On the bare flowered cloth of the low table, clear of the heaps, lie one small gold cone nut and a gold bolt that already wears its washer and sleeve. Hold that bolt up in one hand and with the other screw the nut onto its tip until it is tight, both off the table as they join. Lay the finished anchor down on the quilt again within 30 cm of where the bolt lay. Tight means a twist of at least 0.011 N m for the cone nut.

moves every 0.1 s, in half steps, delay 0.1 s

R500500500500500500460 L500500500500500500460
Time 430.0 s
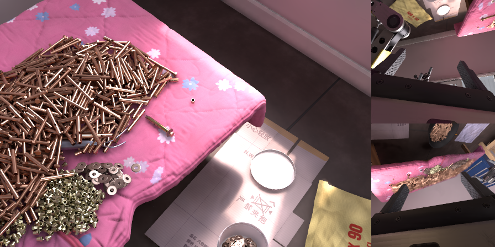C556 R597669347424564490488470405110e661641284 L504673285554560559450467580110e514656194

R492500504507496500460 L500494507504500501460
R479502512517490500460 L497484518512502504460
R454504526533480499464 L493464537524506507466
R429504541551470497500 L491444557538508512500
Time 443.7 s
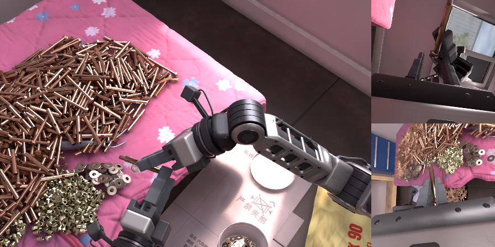C556 R489680348419558492536560571009e592689344 L503678344538492592489401496036e505704229

hold
hold
L500500503
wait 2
Le486496495
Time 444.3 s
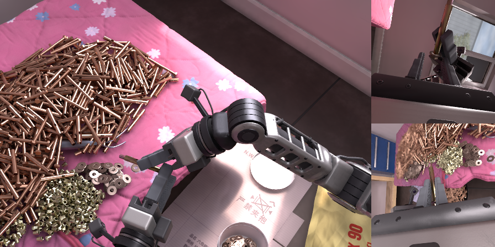C556 R489680349419558492536560571009e592689344 L503678345538492592489401496036e505704229

Le473490490
L502500501500500500494e471488489
L500498503505500496500e490496497
L497498505509500494500
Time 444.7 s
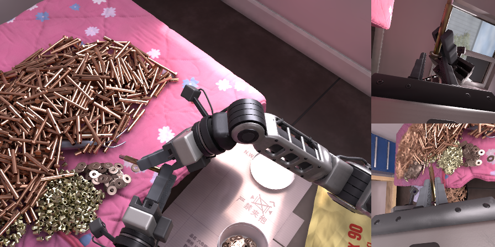C556 R489680348419558492536560571009e592690344 L503678345538490592488401494030e501703228

R498500499 L498498503508500496500
hold
hold
L499500502500500500470
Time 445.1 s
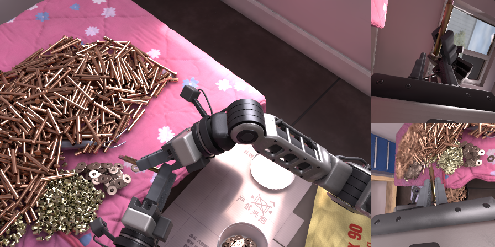C556 R489680348419558492536560571009e592689344 L503678345538486591486401490030e503704228

hold
hold
hold
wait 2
R500500500500500500520
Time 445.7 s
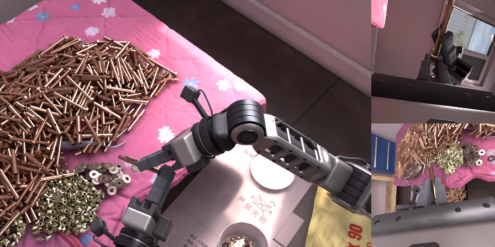C556 R489680348419558492536560571009e592690344 L503678346538486591486401490012e503704229

hold
hold
hold
R504498501
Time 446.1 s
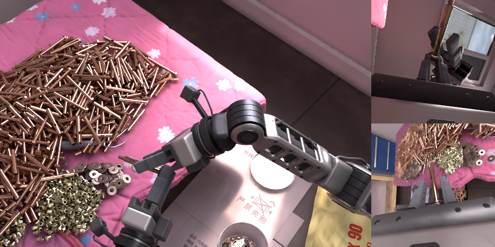C556 R489680348419558492536560572029e592690344 L503678346538486591486401491012e503704229

R513492502
R523488509501502498500
R535492523502504497500
R541508546507510493500 L500500500500500503500
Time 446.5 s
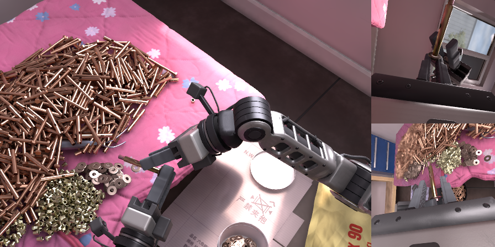C556 R494678351419559494538559571029e596689346 L503678346538486591486401491012e503704229

R536532570513516489500 L500502500501498506500
R529554590516520487500 L502506501502496514500
R528566601519524484500 L506514502505494531500
R526570605520526482500 L509522501509492546500
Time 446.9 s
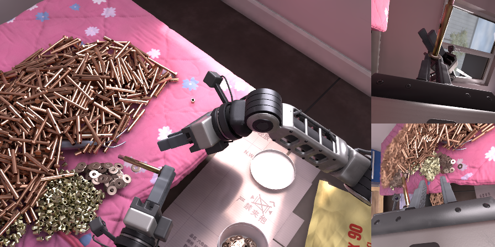C556 R501688369426566513553546571029e603688348 L503680346537489592499401488012e503704228

R527568603522526483500 L510526503511490554500
R528568601520524485500 L510528503513490558500
R527566600520524485500 L510526503511490560500
R528568601520526485500 L509528504511488560500
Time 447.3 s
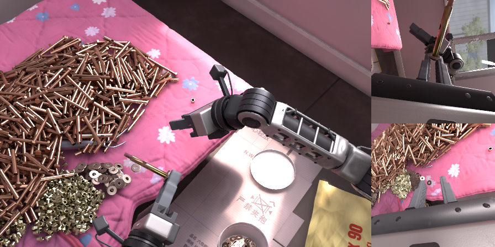C556 R507703392439570536571528565029e605688348 L505685346533496594542411481012e504705226

R529566604520526485500 L508528503513488561500
R527566603520526482500 L508526503513490561500
R527564600520524482500 L510526503511490560500
R525562589519522487500 L509526501511488557500
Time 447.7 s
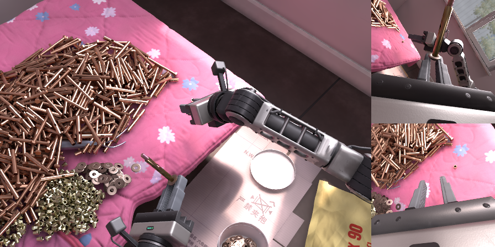C556 R514718415457570557584509553029e600688348 L507691347526500597578441479012e505706224

R520560568514518490500 L508524503511488557500e489496487
R514552546510512493500 L508524503511490557500e478492489
R505534523 L508524503511490557500e487496491
R499520504503502500500 L508520503510492549500e501502496
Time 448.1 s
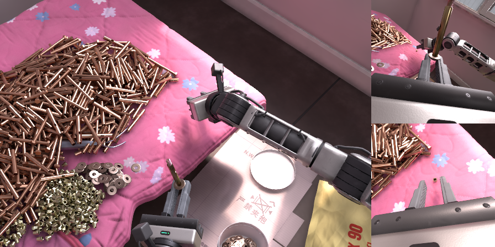C556 R517729426466567566589500546029e594687347 L509697348517501599597482483012e503705222

L504514501507494535500e502500497
L503508500504496518500e497498498
L500502500503498507500
hold
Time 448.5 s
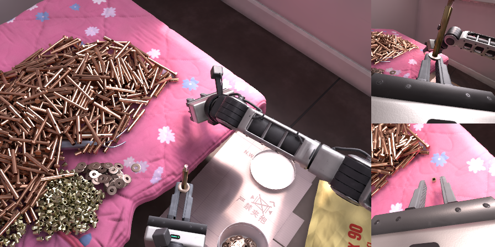C556 R517730426467567567589500545029e594687347 L510699348514500599599500486012e503705221

L500500500
hold
R498504503
R495510511
R493516517
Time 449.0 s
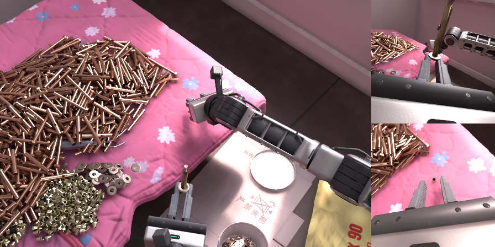C556 R517731427467567566589500545029e592686347 L510699348514500599599500486012e502705221

R490522520
R492524519
R495518511
R499508504
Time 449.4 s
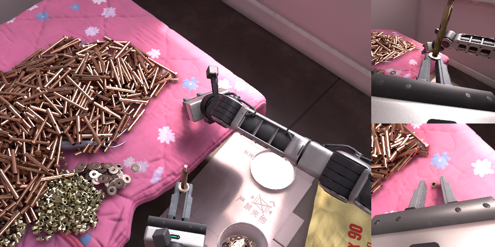C556 R515736430467567566589500545029e586684347 L510699348514500599599500486012e502705222

R500504500
hold
R500500500499502502470
hold
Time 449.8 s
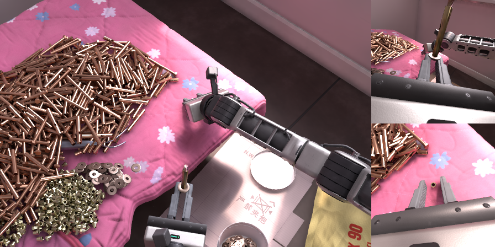C556 R515736430467567566589500545012e586683347 L510699348514500599599500486012e502705222

R500500500498500499500
hold
hold
hold
R500490500
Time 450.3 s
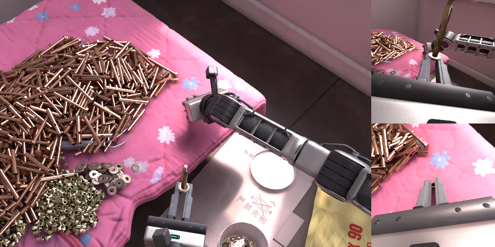C556 R515736430467568566589500545010e585683347 L510699348514500599599500486012e502705222

R500476500
R500456497500496500500
R498440489500492500500
R495426472500478500500e553500518
